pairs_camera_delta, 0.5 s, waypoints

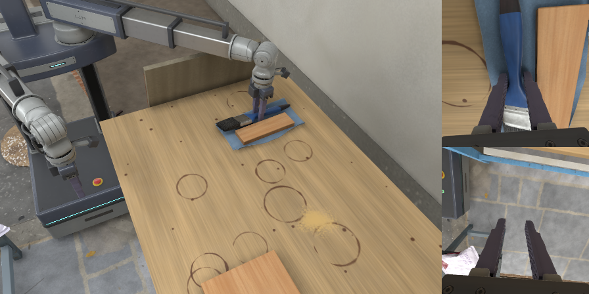R -401 118 960, -2 66 75, 47 66 -58, 30. L 129 -113 1176, -2 66 75, 48 66 -57, 25. Camera 1602, 1 -66 -75

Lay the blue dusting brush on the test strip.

R: position x=+0 y=+0 z=+0 | L: position x=+0 y=+1 z=+0 grip=+15
